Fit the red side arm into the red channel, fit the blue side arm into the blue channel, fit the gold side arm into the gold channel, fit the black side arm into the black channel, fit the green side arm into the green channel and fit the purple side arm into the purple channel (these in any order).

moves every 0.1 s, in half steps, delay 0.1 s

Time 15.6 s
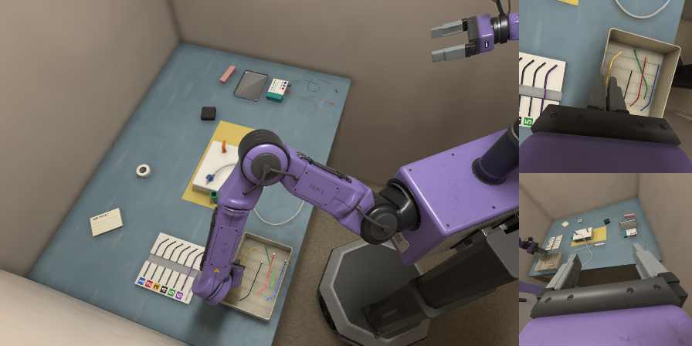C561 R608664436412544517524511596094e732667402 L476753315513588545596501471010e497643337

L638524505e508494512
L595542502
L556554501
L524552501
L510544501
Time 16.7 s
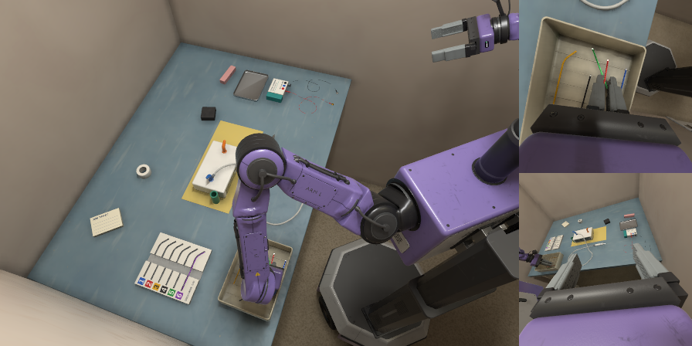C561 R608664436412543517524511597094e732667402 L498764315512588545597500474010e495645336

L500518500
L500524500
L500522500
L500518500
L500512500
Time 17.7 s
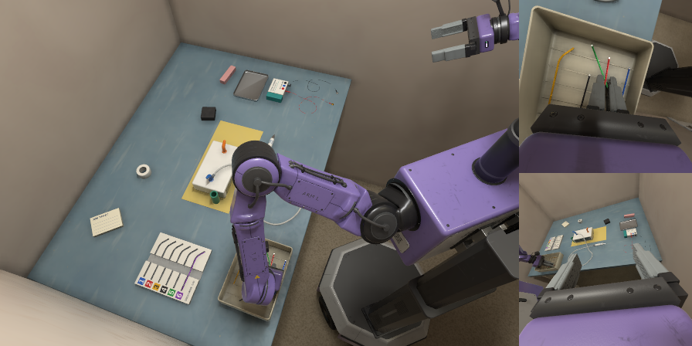C561 R608664436412544517524511597094e732667402 L498768315512588545596500474010e493648334

hold
hold
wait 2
L500488500
L500476500
L500454500500502500500
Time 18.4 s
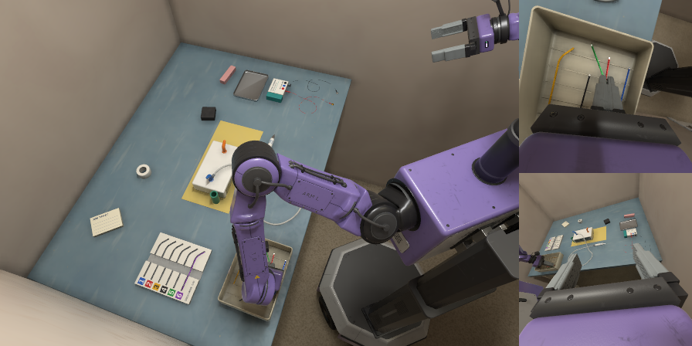C561 R608664436412544517524511597094e732667402 L498768315513588545596500474002e493648334

L498440501500504500500e530464535
L494430502500510500500e537462541
L485432503500518500500e535468542
L475448502500532500500e526480536
L464466500500544500500e514496529
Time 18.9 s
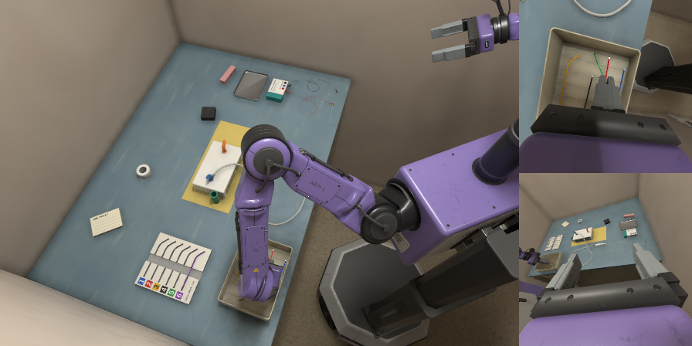C561 R608664436412543517524511596094e732667402 L497757316514589544595500470002e499641340

L452484500500558500500e501512523
L441494501500568500500e493522522
L429498501500580500500e488530522
L420500503500590500500e487536523
L413500500500598500500e485542524
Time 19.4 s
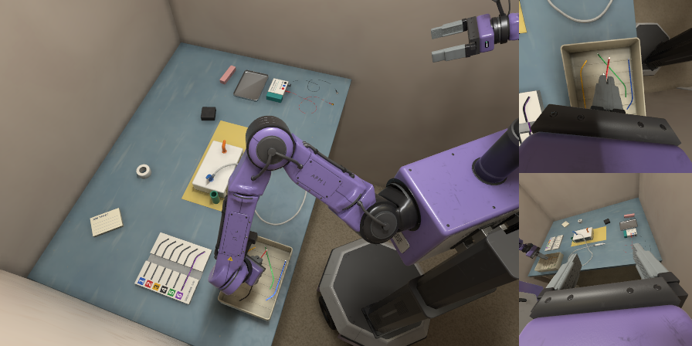C561 R608664436412543517524511597094e732667402 L488753316530589536577500436002e500642345

L409500500498602501500
L405500498498604501500
L403500499498606501500
L401500499499606503500e487546523
L401500499501606502500e489546524
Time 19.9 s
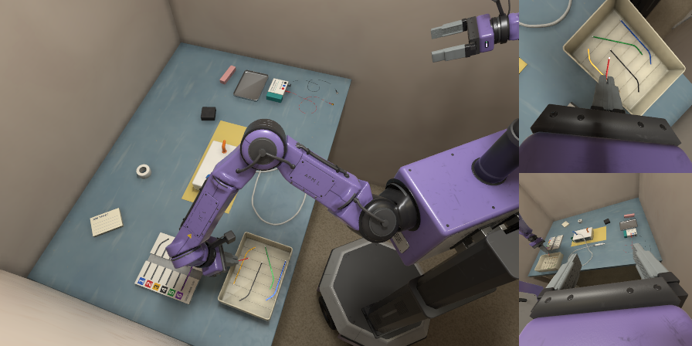C561 R608664436412544517524511596094e732667402 L470753315545589508518500402002e497651350

L398500498501606502500e489548524
L398502498501606502500
L396502499499606503500
L395502500499606503500
L392500500499606503500
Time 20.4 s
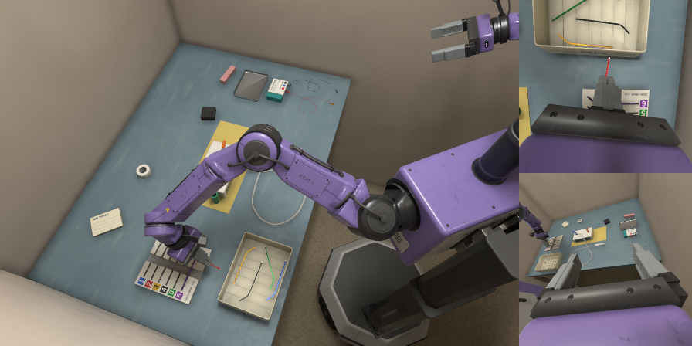C561 R608664436412544517524511596094e732667402 L450753315539589477448501415002e495659354

L391500503501606502500e498528511
L391500503501604502500e497528509
L392500504501602502500
L398500505501596502500
L408500506501588502500
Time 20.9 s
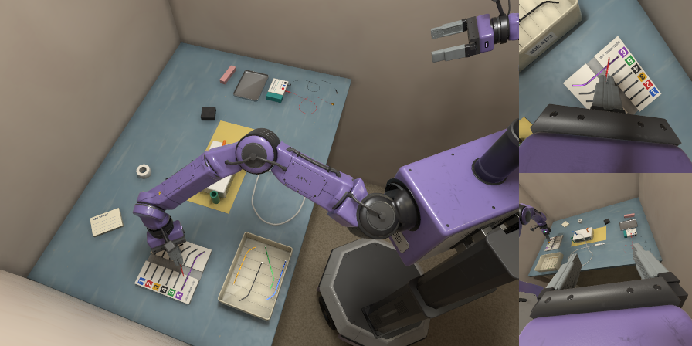C561 R608664436412544517524511596094e732667402 L429753315514589457405501470002e494665355

L420498505501576502500
L434500505501564502500
L448500505499552503500
L462504504501538502500
L475516502501526502500
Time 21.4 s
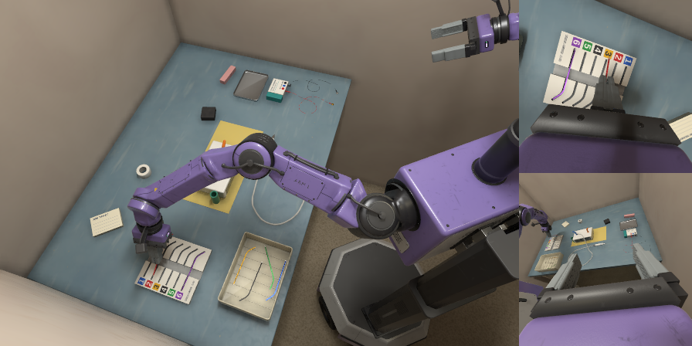C561 R608664436412544517524511597094e732667402 L413753317491590456402501521002e492667353

L486532500
L493550500
L497560499
L499558498
L500546500
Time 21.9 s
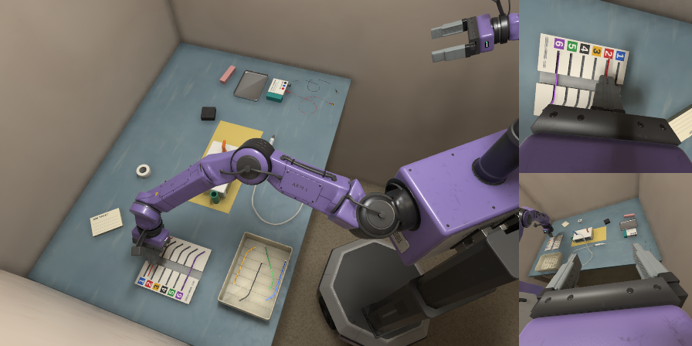C561 R608664436412544517524511597094e732667402 L410759317486590458405500532002e490671351

L500528500
L502514499
hold
hold
L500500500
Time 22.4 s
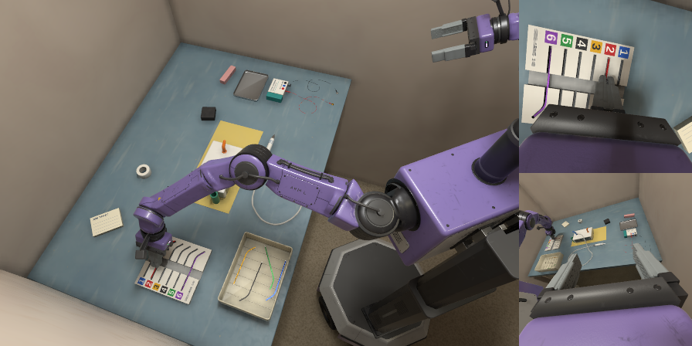C561 R608664436412544517524511597094e732667402 L410766317486590458405500532002e490675350

hold
L500502500
L500504500500502500500
L500508500
L500508500
L500508500
L500508500
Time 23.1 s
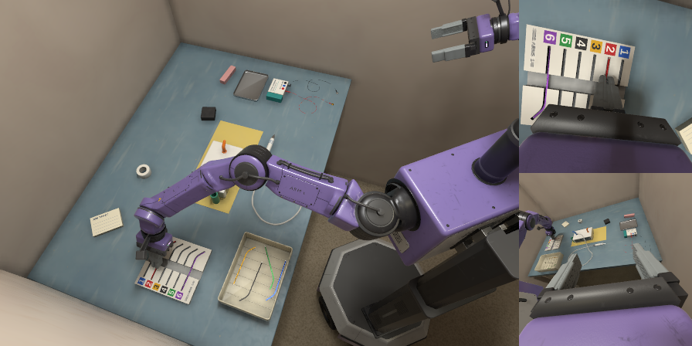C561 R608664436412544517524511597094e732667402 L410767317486590458405500533002e489675350

L500508500
L500508500
L500506500
hold
hold
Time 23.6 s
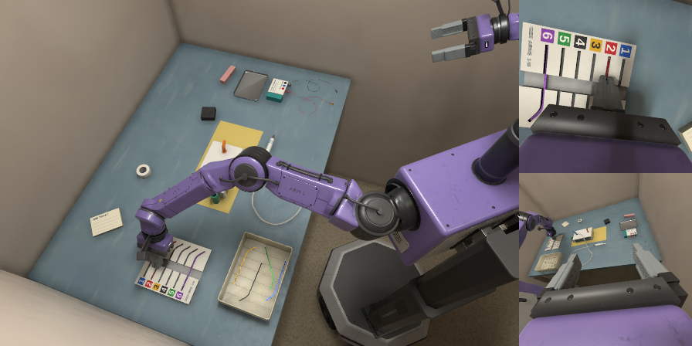C561 R608664436412544517524511597094e732667402 L410768317486590458406500533002e489676350

hold
L500500500500500500510
L500500500500500500508
hold
hold
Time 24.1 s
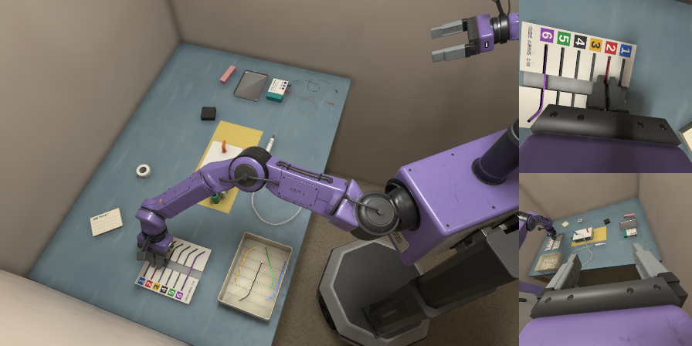C561 R608664436412544517524511597094e732667402 L410768317486590458406500533009e489676350

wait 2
L500490500
L500478500
L503458501e508472512
L507444500
L524434501500496500500
L548434500500490500500
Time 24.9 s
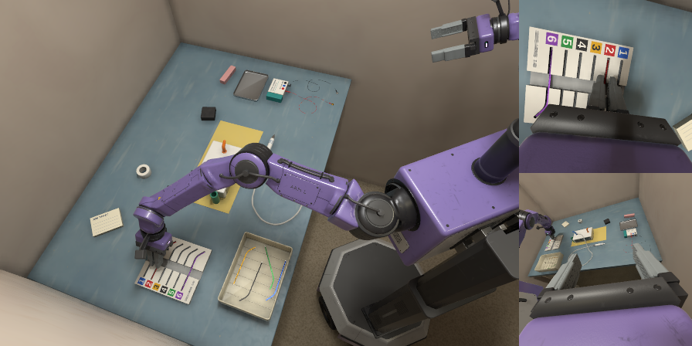C561 R608664436412544517524511597094e732667402 L410764317485590458406500533009e490673351

L581446499500484500500
L613460500497478499500
L641476500497472499500e569430565
L660486499497468499500e576438567
L672494499497466499500e580444562
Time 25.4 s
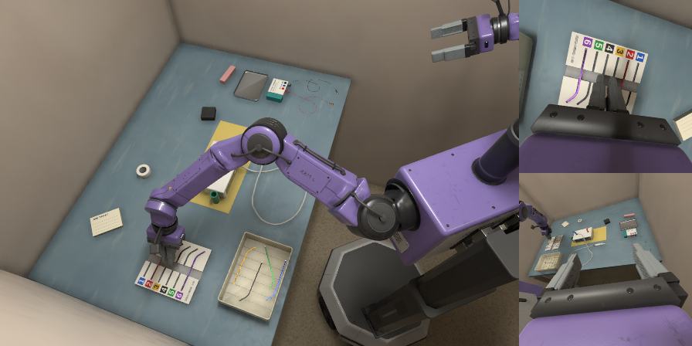C561 R608664436412544517524511596094e732667402 L425754317489590457403499523009e499658360

L676498498499466498500e581450557
L679500499498466497500e581456550
L679502499498466497500
L679502499498464497500
L676502498496466498500
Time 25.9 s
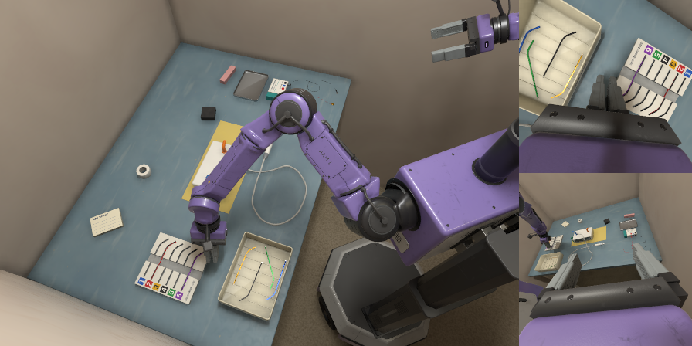C561 R608664436412544517524511597094e732666402 L459753317499589455400499501009e515648371

L668502499499466498500e577468526
L653504499499470498500
L627516500499476498500
L595530499498480497500
L562546500
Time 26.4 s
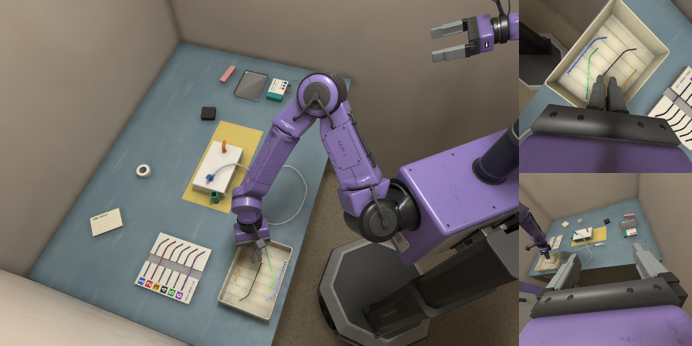C561 R608664436412544517524511596094e732667402 L491753317508589455402499480009e529641376

L533556500
L514552500
L504542499
L503526501
hold
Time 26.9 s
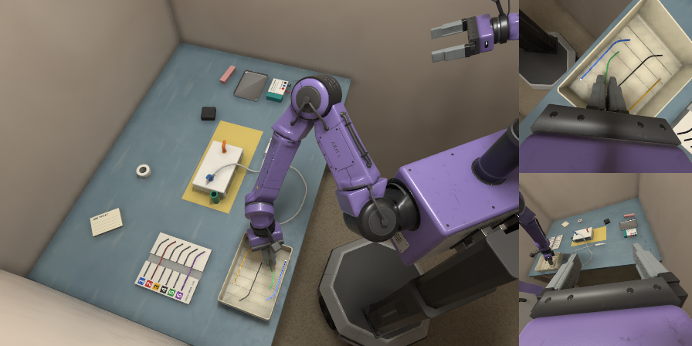C561 R608664436412544517524511597094e732667402 L498763317512588454403500475009e526646377

hold
L500500500
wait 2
L500510500
L500518500
L500524500
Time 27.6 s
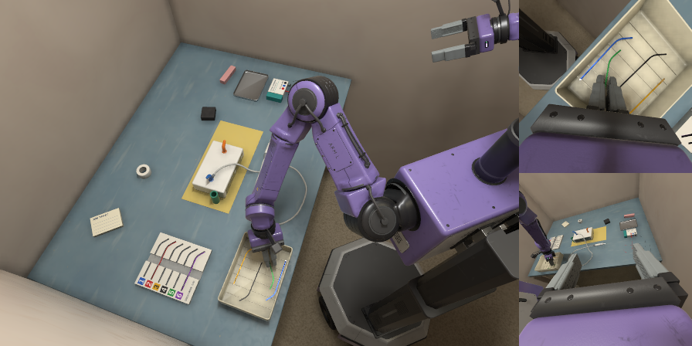C561 R608664436412544517524511597094e732667402 L499765317512588455403500475009e524647377

L499522498
L500516500
L500512500501500502500
L500506500
hold
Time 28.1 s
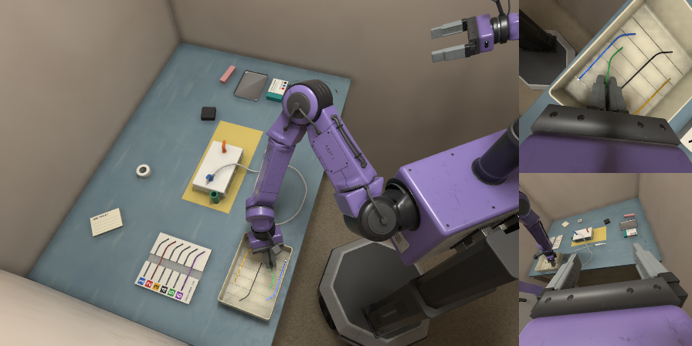C561 R608664436412544517524511597094e732667402 L499768317512588455403500475009e521649377

hold
hold
L500500500500500500491
hold
hold
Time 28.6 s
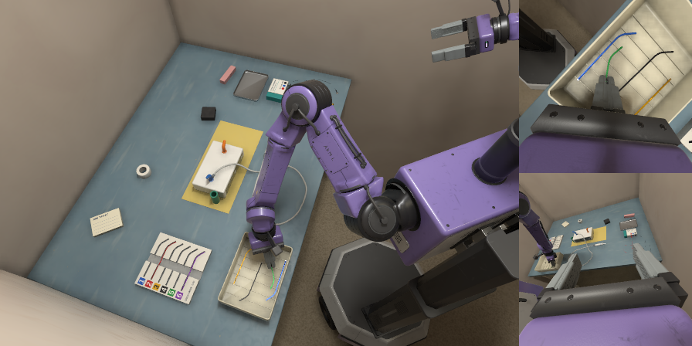C561 R608664436412544517524511597094e732667402 L499769317511588455403500475002e521649376

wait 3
L500488500
L500476500
L500454500500498500500
L497440499500496500500e543466503
L492430498500488500500
L482430498500478500500
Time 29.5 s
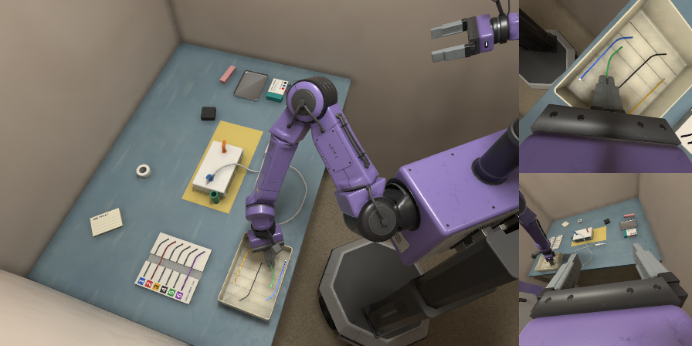C561 R608664436412544517524511597094e732667402 L499763317512589455403500474002e525645376

L469446497499462498500
L456464495499448498500
L440482497499432498500
L427492495500418500500
L418498496500408500500e401538453
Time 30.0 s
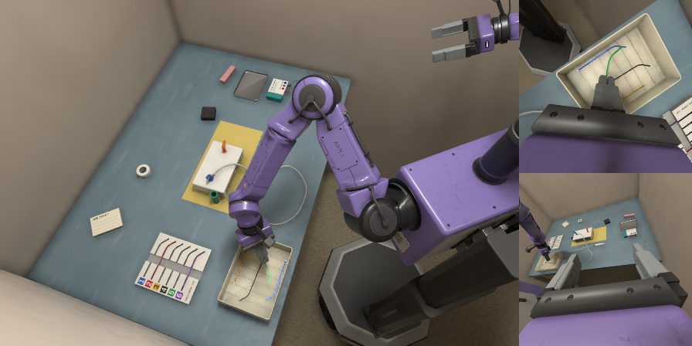C561 R608664436412543517524511596094e733667402 L492753317523589460413500450002e524643375

L413500495500402500500e397540439
L410500495500398500500e398540426
L408500496500396500500
L407500497500396500500
L405500498500396500500
